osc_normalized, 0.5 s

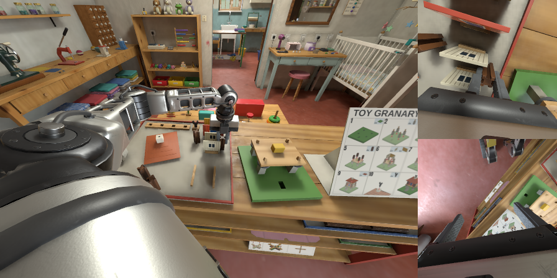R 343 -212 385, 0 0 -100, 0 100 0, 110. L 464 319 57, 0 0 -100, 64 -77 -1, 23. Base. Head 43 43. Camera 100 57 481, 53 50 -68, 69 -73 0

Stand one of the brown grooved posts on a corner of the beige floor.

[0.000, 0.000, 0.000, 0.000, 0.000, 0.000, -1.00, 0.035, -0.046, 0.458, 0.000, -0.002, 0.012, 1.00, 0.000, 0.000, 0.000, 0.000, 0.000]
